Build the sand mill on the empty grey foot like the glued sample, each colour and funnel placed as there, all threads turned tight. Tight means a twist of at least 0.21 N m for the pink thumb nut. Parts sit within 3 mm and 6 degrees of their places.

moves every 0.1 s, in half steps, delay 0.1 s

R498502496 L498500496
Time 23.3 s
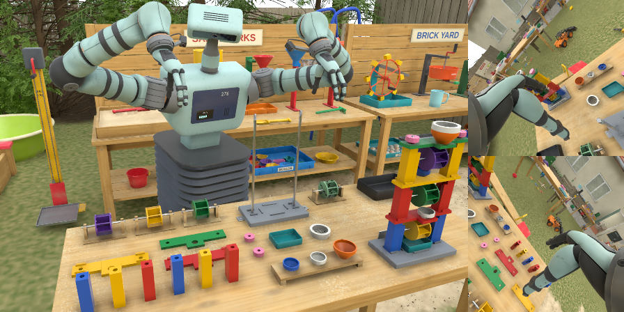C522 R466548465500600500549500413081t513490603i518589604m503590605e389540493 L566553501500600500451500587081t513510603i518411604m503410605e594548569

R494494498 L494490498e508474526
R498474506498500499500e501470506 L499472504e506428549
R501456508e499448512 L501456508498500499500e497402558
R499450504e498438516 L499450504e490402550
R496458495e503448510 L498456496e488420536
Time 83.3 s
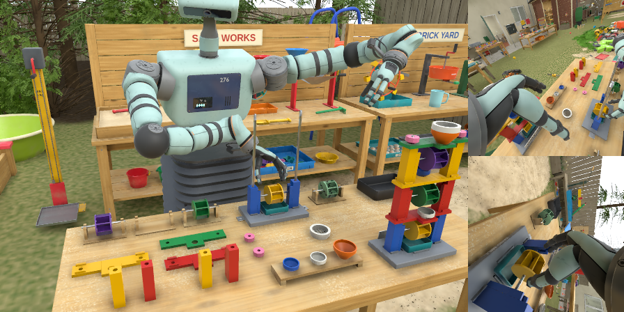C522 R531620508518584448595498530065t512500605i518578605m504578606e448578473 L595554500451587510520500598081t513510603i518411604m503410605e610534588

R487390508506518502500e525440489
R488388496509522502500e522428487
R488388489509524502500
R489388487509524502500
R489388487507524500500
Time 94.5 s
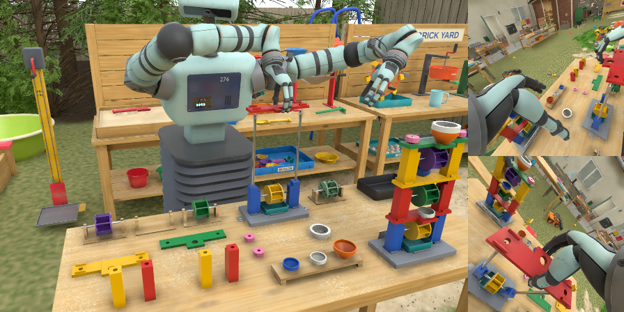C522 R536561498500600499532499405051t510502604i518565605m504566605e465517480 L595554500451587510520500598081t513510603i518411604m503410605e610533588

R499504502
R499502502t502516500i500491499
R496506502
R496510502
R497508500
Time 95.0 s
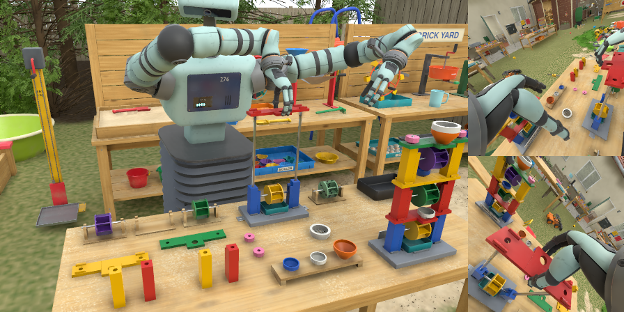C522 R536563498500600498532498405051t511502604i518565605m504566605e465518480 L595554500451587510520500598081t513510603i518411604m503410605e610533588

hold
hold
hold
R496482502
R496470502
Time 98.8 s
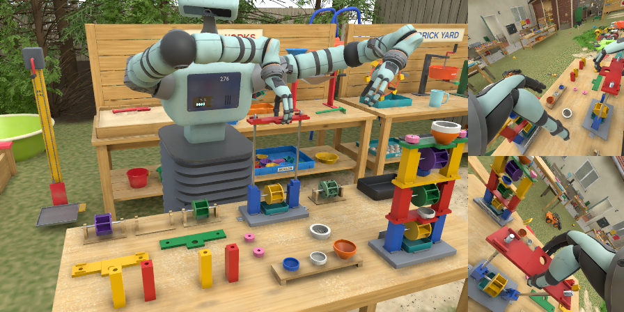C522 R536569498500600497531497405051t512502604i518565605m504566605e467521480 L595554500451587510520500598081t513510603i518411604m503410605e610533588

hold
R496520502
R495546504e509538492
R496558502e510548490
R497562500e508552489
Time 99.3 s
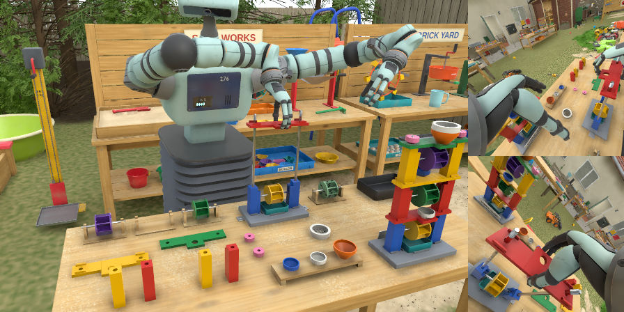C522 R536576498500600497531497405051t512502604i518565605m504566605e468527478 L595554500451587510520500598081t513510603i518411604m503410605e610533588

R496562502
R496562502
R496562502
R498564503e507556498
R499564502e504558498
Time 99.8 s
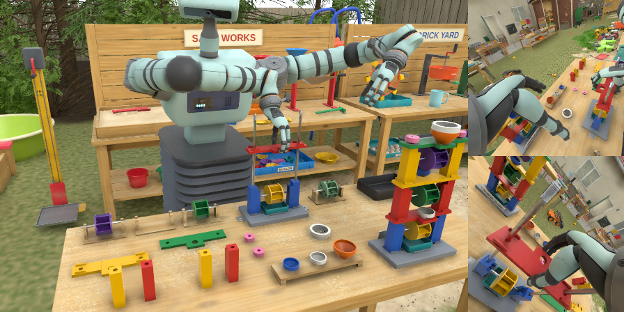C522 R536593498500600497530497405051t512502604i518565605m504566605e470537477 L595554500451587510520500598081t513510603i518411604m503410605e610534588

R497564500e503556500
R496564502e503554500
R496560502e502552501
R496552502
R496544502
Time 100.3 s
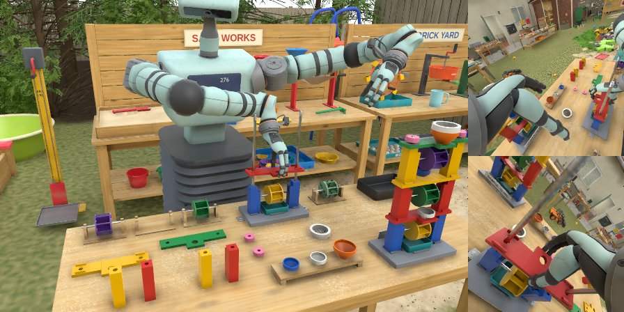C522 R536611498500600497531497405051t512502604i518565605m504566605e471551477 L595554500451587510520500598081t513510603i518411604m503410605e610534588

R498530503
R499518502
R497508500
hold
hold
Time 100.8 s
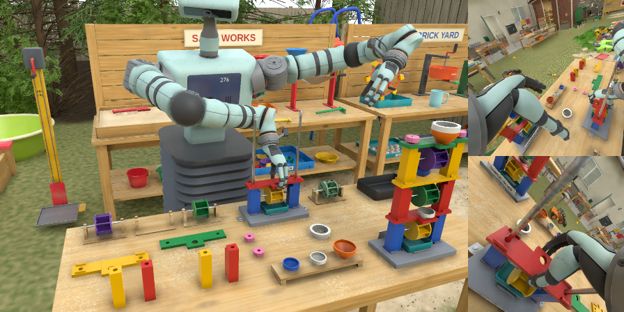C522 R536620498500600497531497405051t512502604i518566605m504566605e471557478 L595554500451587510520500598081t513510603i518411604m503410605e610534588

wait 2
Rt501508501i500495500m500497500
R496496502t500501500i500499500m500499500
Rt500499500i500501500m500501500
R499494502t500498500i500502500m500502500
R499492502t500498500i500502500m500502500
R499488502t500498500i500503500m500503500
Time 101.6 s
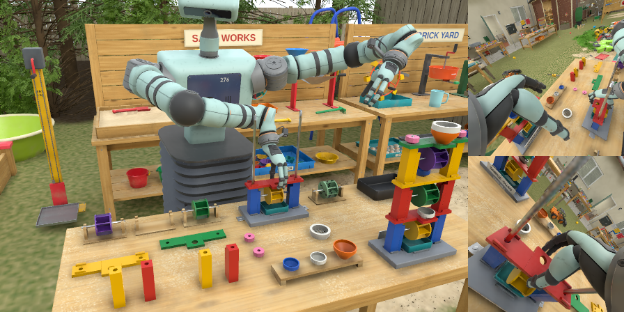C522 R536619498500600497530497405056t512500604i518568606m504568605e471557478 L595554500451587510520500598081t513510603i518411604m503410605e610534588

R497468500t500496500i500510500m500510500
R500444500t501499500
R508418499501500498500t501501500
R516398495502500497500t500504500e497446498
R526396485502500494500t500503500i499501500
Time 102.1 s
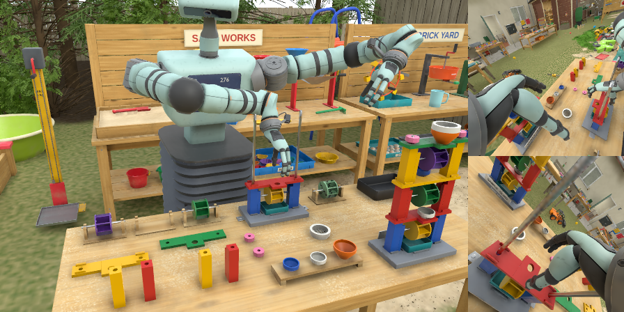C522 R537605497501600498530497405067t513498604i518578606m504578605e471549477 L595554500451587510520500598081t513510603i518411604m503410605e610534588

R533404472503500492500
R538422448503500492500
R543446428502498494500
R544482413502498494500
R540512405502500494500
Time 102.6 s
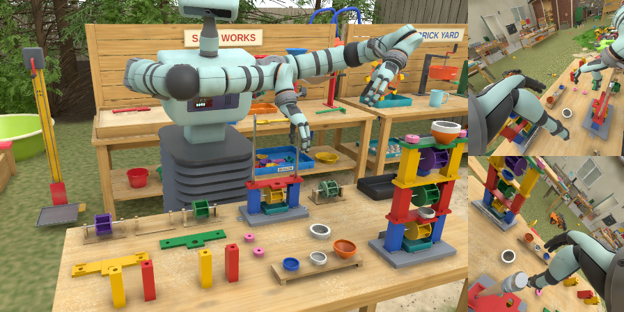C522 R549585484506600501531499405065t513500604i517578606m504578605e469540477 L595554500451587510520500598081t513510603i518411604m503410605e610533588

R533532405499500494500
R528544409499500494500
R521554411499500494500
R512560412500500493500
R504568416500500493500
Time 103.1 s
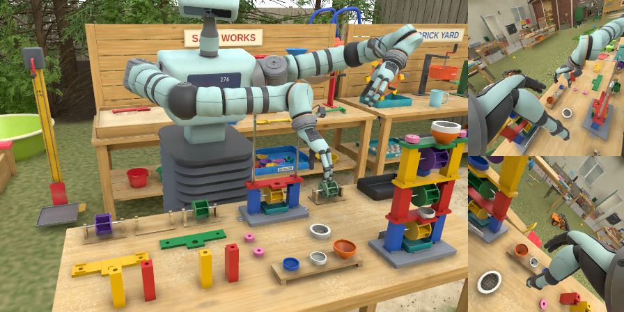C522 R558598455511599503531500405065t513500604i517578606m504578605e470554477 L595554500451587510520500598081t513510603i518411604m503410605e610533588

R498574419500498493500
R492578427500498493500
R485578432500500493500
R485564449
R486544468500500497500
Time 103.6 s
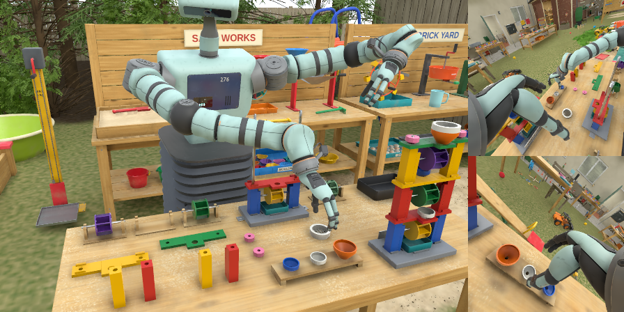C522 R557616437515599505531500405065t513500604i517578606m504578605e470563479 L595554500451587510520500598081t513510603i518411604m503410605e610533588

R491524486500500497500
R495506496
hold
hold
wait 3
R495496504
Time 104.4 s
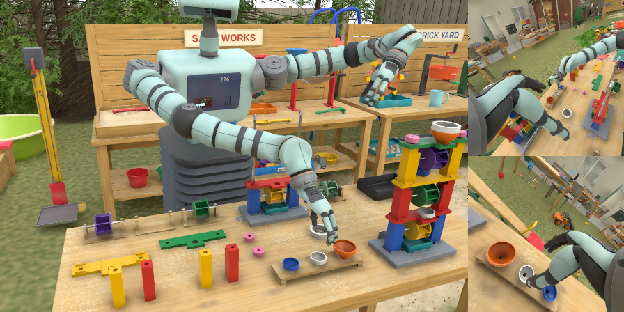C522 R556621434516598505531500405065t513500604i517578606m504578605e471567481 L595554500451587510520500598081t513510603i518411604m503410605e610533588

hold
R495496504
hold
hold
R496522502t500504500i500499500m500497500
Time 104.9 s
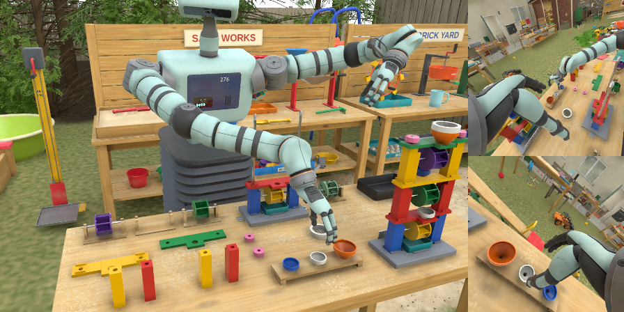C522 R556621434517598505531500405065t513500604i517578606m504578605e471567481 L595554500451587510520500598081t513510603i518411604m503410605e610533588

R495546504t500506500i500497500m500495500
R495558504t500506500
R495560504i500497500m500496500
R496554505i500497500e536518539
R498540503500500500500i500497500e542510544
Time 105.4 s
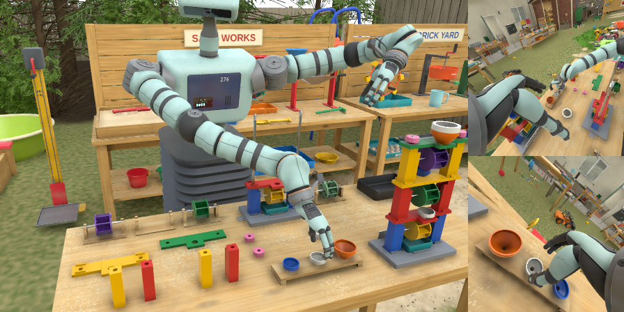C522 R555636434516598506531500405055t513507604i517575606m504573605e477573488 L595554500451587510520500598081t513510603i518411604m503410605e610533588

R496516502t500503500i501500500e531506533
R495500504t500507500i500498500m500497500e511502515
Rt500499500m499500500e504500505
hold
Rm500501500
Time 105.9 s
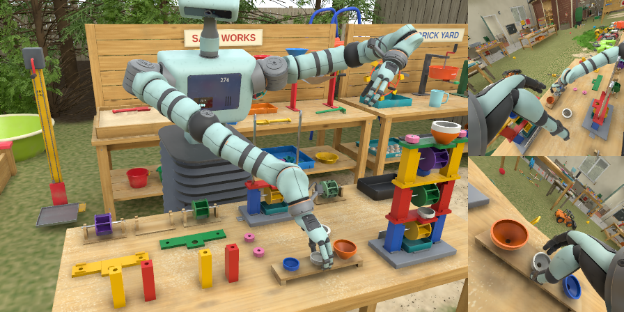C522 R556640434516599505532500405048t513511604i518572606m504571605e480574492 L595554500451587510520500598081t513510603i518411604m503410605e610534588

hold
hold
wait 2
R491494506
hold
hold
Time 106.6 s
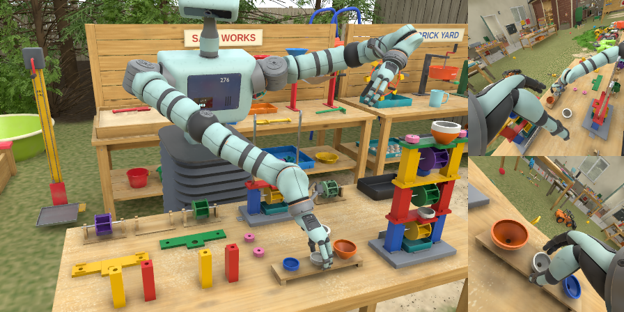C522 R555640434516599505531500405052t513507604i517572606m504572605e479574490 L595554500451587510520500598081t513510603i518411604m503410605e610534588

R495494504
hold
R495494504t500503500i500498500m500497500
Rt500506500i500496500m500495500
Rm500495500
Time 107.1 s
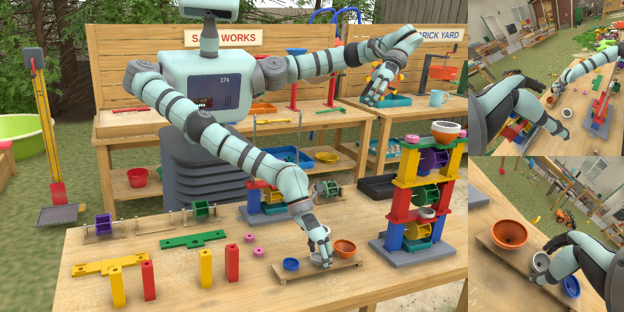C522 R555640434516599505531500405050t513508604i517571606m504570605e479574490 L595554500451587510520500598081t513510603i518411604m503410605e610534588

Rt500505500i500496500m500495500
Rt500504500i500495500m500495500
Rt500504500i500495500m500495500
Rt500504500i500494500m500495500
Rt500499500i500494500m500499500
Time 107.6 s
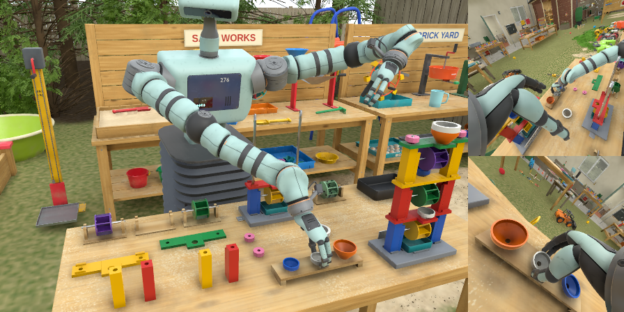C522 R555640434516599505531500405037t513514604i517564606m504563606e479574490 L595554500451587510520500598081t513510603i518411604m503410605e610534588

Rt499500500i500498500m500499500
Rt500506499i500497499m500498499
Rt501513498i500494498m500496498
Rt501511499i500495499m500496499
R495490504t501511499i500494499
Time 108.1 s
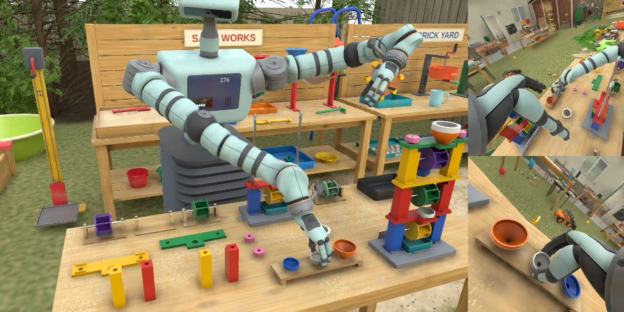C522 R555640434516599505531500405034t512515604i517561605m504562605e479574490 L595554500451587510520500598081t513510603i518411604m503410605e610534588

R494466505
R494438508
R494420525m500495499
R494410545t501512498i500492499
R494412562t501513497i500492498m500494498
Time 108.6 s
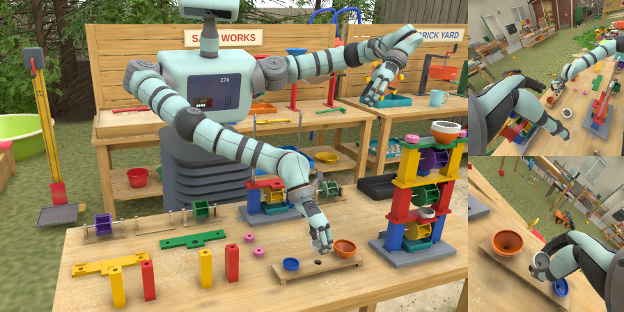C522 R555629436516599505531500405034t513515605i518561605m504562605e471569481 L595554500451587510520500598081t513510603i518411604m503410605e610534588

R495416571t501514497i499491498
R497420575e489458485
R496422576m500495499
R496422576
R497420575
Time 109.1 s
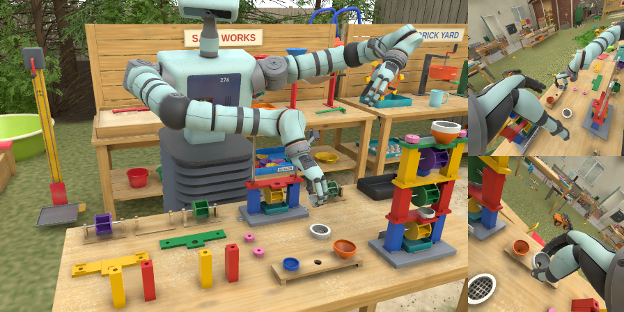C522 R555607455517598505531499405033t513515604i517560605m503561605e464557474 L595554500451587510520500598081t513510603i518411604m503410605e610534588

R496420576
R495424578
R491432583
R483444587
R467478585
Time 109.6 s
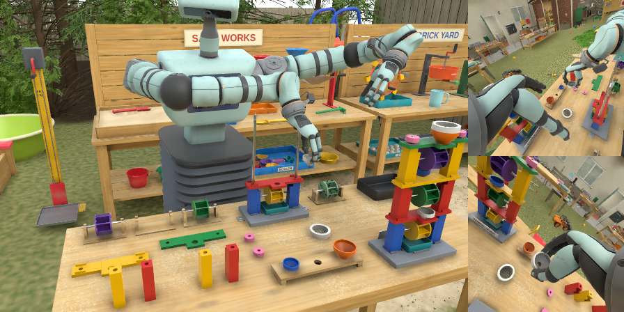C522 R554587476517598505531499405033t513515604i517560605m503561605e466544474 L595554500451587510520500598081t513510603i518411604m503410605e610534588

R455518578
R449552559
R446576540
R450588528
R455586521
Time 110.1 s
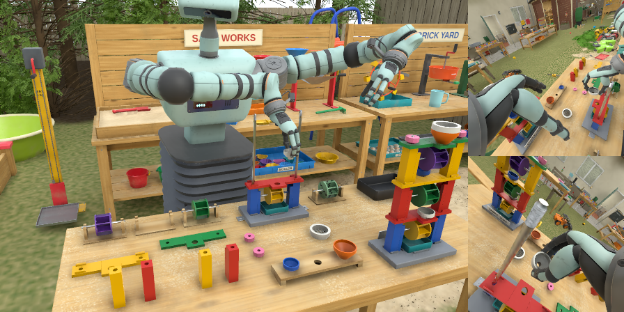C522 R541597494517598505532499405033t513515604i517560605m503561605e464546473 L595554500451587510520500598081t513510603i518411604m503410605e610534588

R468568514500498503500
R482550507
R492526504
hold
hold
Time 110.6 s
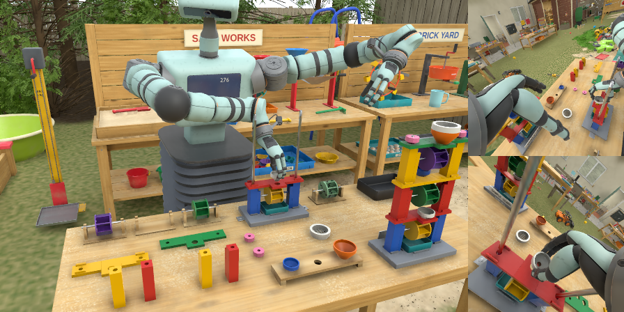C522 R535611496516599505532500405033t513515604i517560605m503561605e463553472 L595554500451587510520500598081t513510603i518411604m503410605e610534588

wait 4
R500500500
hold
hold
hold
R500502500500502500500
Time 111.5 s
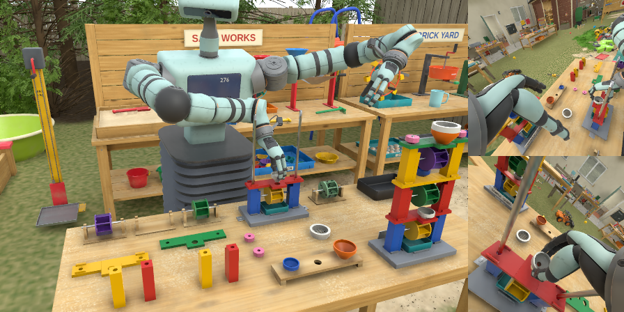C522 R536612496515599505532500405033t513515604i517560605m503561605e463554472 L595554500451587510520500598081t513510603i518411604m503410605e610534588

R502508501
R500508503
hold
R498502499
R497504498
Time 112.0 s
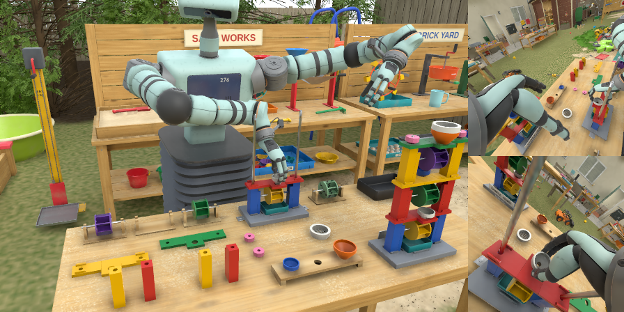C522 R536614496515599505531500405033t513515604i517560605m503561605e463555473 L595554500451587510520500598081t513510603i518411604m503410605e610534588

R497508500
R499510502
hold
R496500502
hold
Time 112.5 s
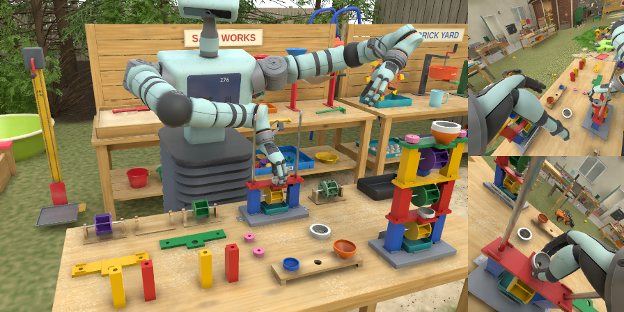C522 R536616496515599505531500405033t513515604i517561605m503561605e463557473 L595554500451587510520500598081t513510603i518411604m503410605e610534588

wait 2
Rt500507499i500496499m500497499
R497498500t500501500i500499500m500499500
R497496500t500499500i500501500m500501500
Rt500499500i500502500m500502500
R499496502t500498500i500502500m500503500
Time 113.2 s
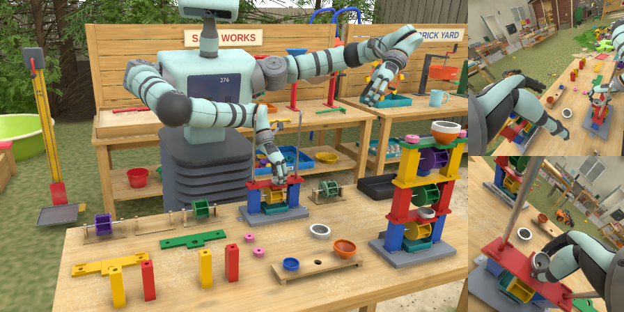C522 R536616496515599505532500405036t513514604i517562605m503562605e463557473 L595554500451587510520500598081t513510603i518411604m503410605e610534588

R499494502t500498500i500503500m500503500
R497492500t500494500i500507500m500507500
R496488502t500496500
R496468502
R498444503499498502500
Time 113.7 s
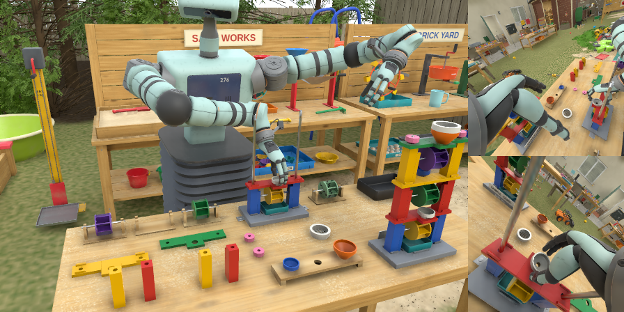C522 R536614496515599505531500405048t513509604i517569605m503570605e463556473 L595554500451587510520500598081t513510603i518411604m503410605e610534588

R499418512499490504500
R503398520498482506500
R504390525496476509500
R503390527495474511500
R500394520495470511500
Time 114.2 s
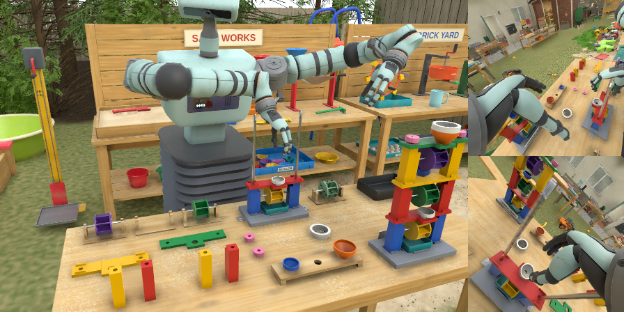C522 R537589500509600504545500411049t513509604i517570605m503570605e464539473 L595554500451587510520500598081t513510603i518411604m503410605e610534588

R498402509493466510500e487464501
R495424489492466511500
R491446471492466511500
R487468453491466508500
R483488438490464507500
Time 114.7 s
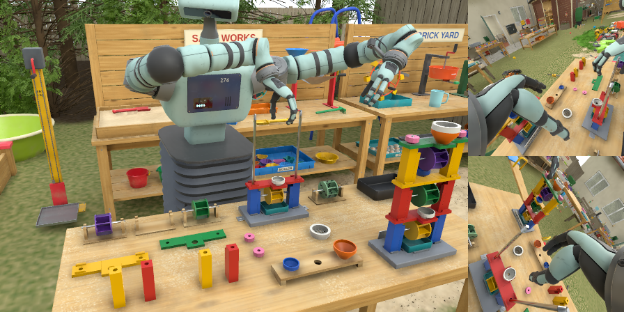C522 R536569498498600498571500430049t513509604i517570605m503570605e459529473 L595554500451587510520500598081t513510603i518411604m503410605e610534588

R481510421488464509500
R478526409488466509500
R475532405488466506500e448582479
R475536405486466505500
R473542405486466505500
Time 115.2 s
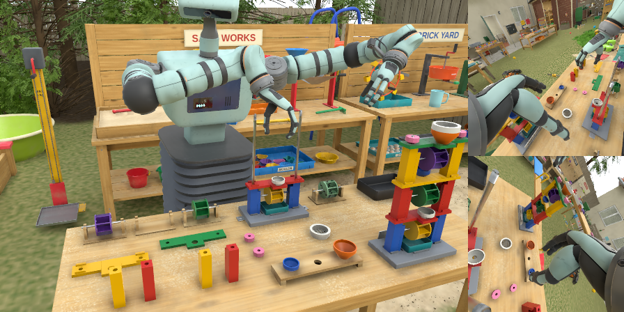C522 R531574473493599487590500457049t513509604i517570605m503570605e446546466 L595554500451587510520500598081t513510603i518411604m503410605e610534588

R470544409486466505500
R466548415485466504500
R461554422483464503500
R454560431484464501500
R447566441486464499500
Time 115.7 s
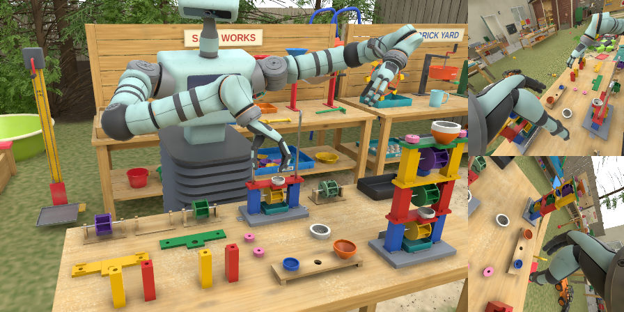C522 R522589449497596472599500489049t513509604i517570605m503570605e431563465 L595554500451587510520500598081t513510603i518411604m503410605e610534588

R440570451486466499500
R435576457486466499500
R433578466486466499500
R435578474487468498500
R446562483488474499500
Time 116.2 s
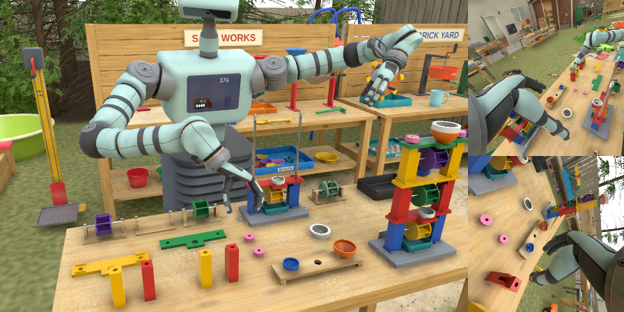C522 R506610436509592461598500521049t513509604i517570605m503570605e413577470 L595554500451587510520500598081t513510603i518411604m503410605e610534588

R459542488491482498500
R479520495
R493506500
R499498502500498500500
hold
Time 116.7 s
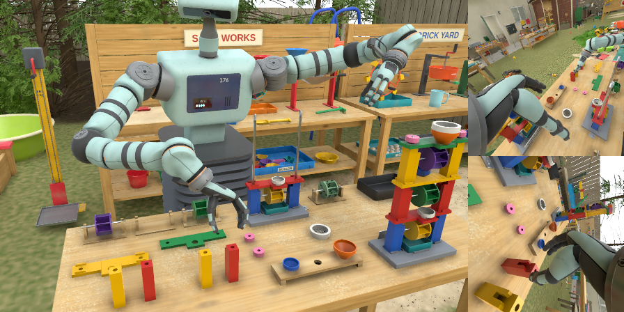C522 R499618433515589458595500532049t513509604i517570605m503570605e406583474 L595554500451587510520500598081t513510603i518411604m503410605e610534588

hold
hold
R499514494t500506500i500495500m500495500
R502532487
R505540484497502500500i500495500m500495500
R506540482t500503500i500498500m500499500
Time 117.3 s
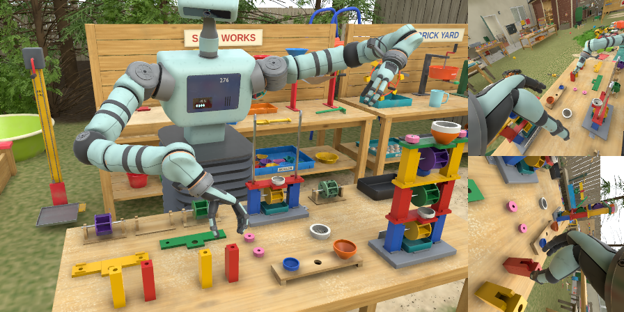C522 R499622431515590458595500532042t513512605i517566605m503567605e408584475 L595554500451587510520500598081t513510603i518411604m503410605e610534588

R506540482t500507499i500496499m500498499
R505538484t500501500i500499500m500499500
R503534485t500505499i500495499m500497499
R502526487t500497500i500501500m500499500
R500514493
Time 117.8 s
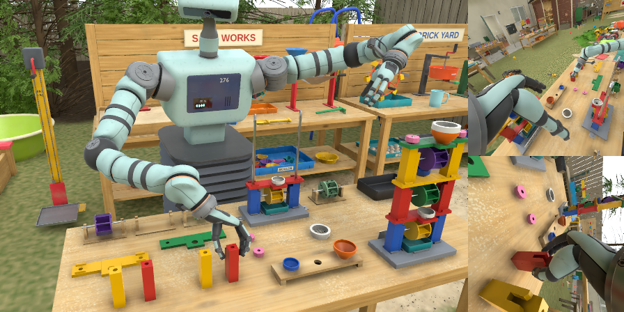C522 R501634426514589457595500532033t513518604i517562605m503564605e413589476 L595554500451587510520500598081t513510603i518411604m503410605e610534588

hold
R499496502
R499496502
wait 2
Rt500505500i500496500m500496500
hold
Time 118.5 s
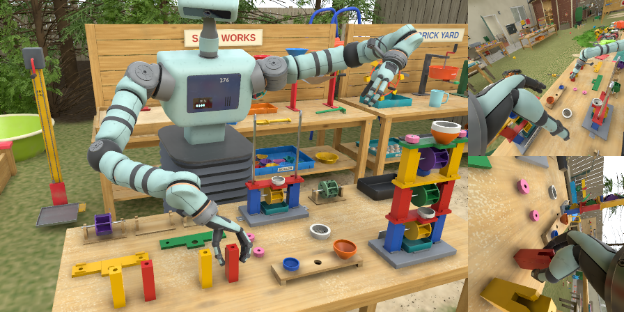C522 R502636425514589457595500532036t513515604i517563605m503563605e415590476 L595554500451587510520500598081t513510603i518411604m503410605e610534588

Ri500496500m500496500
Rt500504500i500496500m500496500
Rm500496500
Rt500503500i500497500m500496500
Rt500503500i500497500m500496500
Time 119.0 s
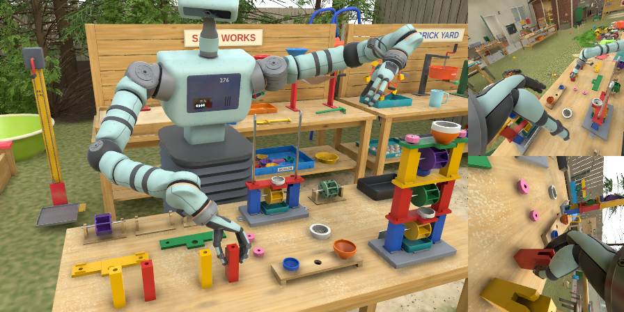C522 R502636425514589457595500532023t513521604i517557605m503557605e415590476 L595554500451587510520500598081t513510603i518411604m503410605e610534588

Rt500499500i500497500m501500500
Rt500499500i500501500
Rt501510498i500496499m500497499
Rt502521494i500489497m500493498
Rt503526490i500484494m500490496
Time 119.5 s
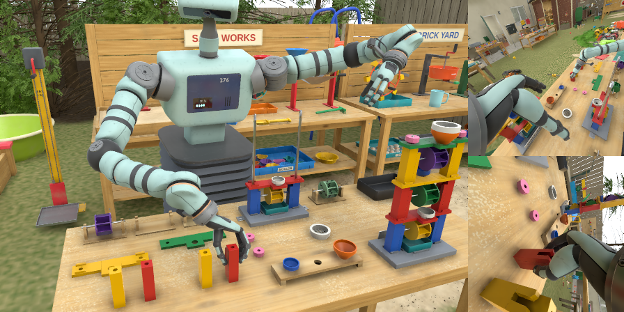C522 R502636425514589457595500532020t513523604i517556605m504556605e415590476 L595554500451587510520500598081t513510603i518411604m503410605e610534588

R499482502t502524491
R499454502t502524491i499483494m500490496
R500428510500506500500
R503412522500514500500
R508408536500524500500
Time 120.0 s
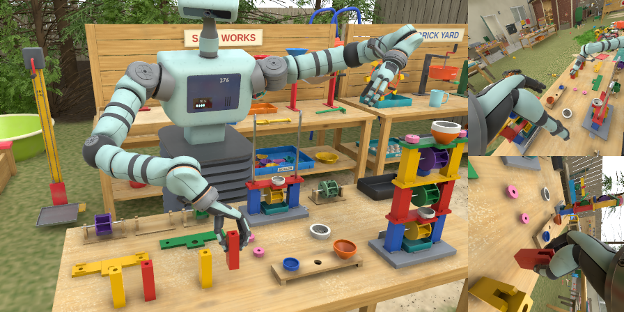C522 R502625427512589456596501528018t513524604i517554605m503554605e413586474 L595554500451587510520500598081t513510603i518411604m503410605e610534588

R513414547501532498500
R515420551501534498500e507478490
R514424552500534500500e518480489
R514422552500536500500
R512422551503536500500
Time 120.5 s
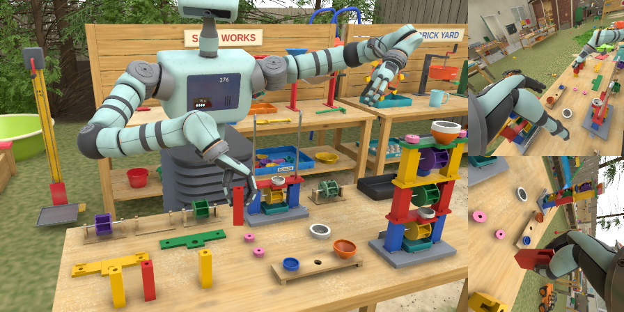C522 R505602439499589454600501499018t513523604i517554605m503554605e412578471 L595554500451587510520500598081t513510603i518411604m503410605e610533588

R513422549503536500500
R515422551500536500500
R514422552500536500500
R512422551500536500500
R512422551500536500500t501525490m501491497
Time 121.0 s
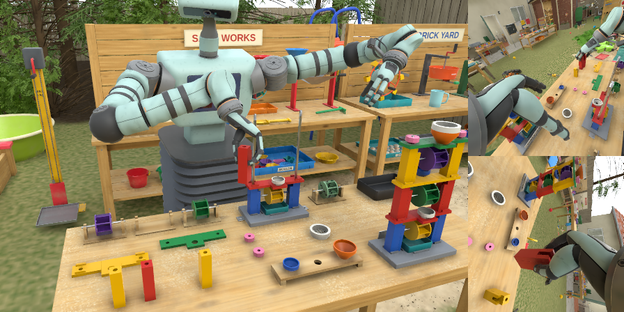C522 R509581453484589457594500465018t513523604i517554605m503554605e424565465 L595554500451587510520500598081t513510603i518411604m503410605e610534588

R513422549501538498500
R515422551503538500500
R512424551502536501500
R511426553500536500500
R511430553501536498500
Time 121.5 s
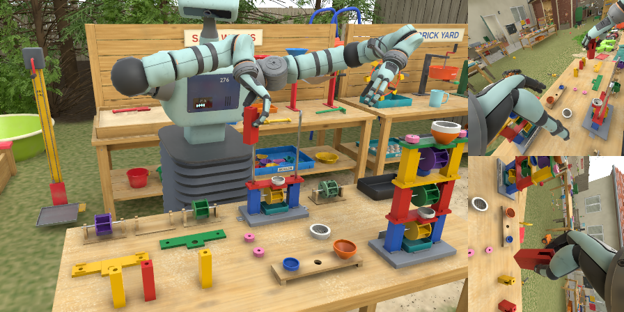C522 R513561467470589465576501435018t512524604i517554605m504555605e440535466 L595554500451587510520500598081t513510603i518411604m503410605e610534588

R511436555501536498500
R512444558500536500500
R509452562500536500500
R510464564500534500500e543428569
R509482566500532500500e545446568
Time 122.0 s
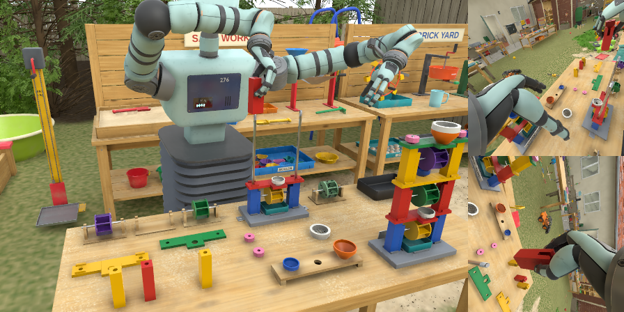C522 R517547483460589477549500413018t512524604i517554605m504555605e452504482 L595554500451587510520500598081t513510603i518411604m503410605e610534588

R505502564501530498500e543458564
R503514550501522498500e534478545
R501518526500512500500e524498518
R497514508e512508501
R497506500e505506496
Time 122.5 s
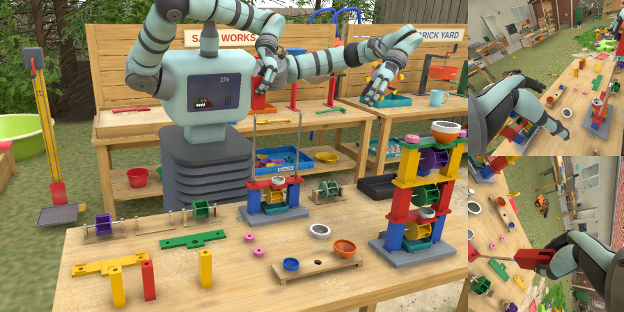C522 R518549496456589486531500405018t512524604i517554605m504555605e462494496 L595554500451587510520500598081t513510603i518411604m503410605e610534588

hold
hold
hold
hold
hold
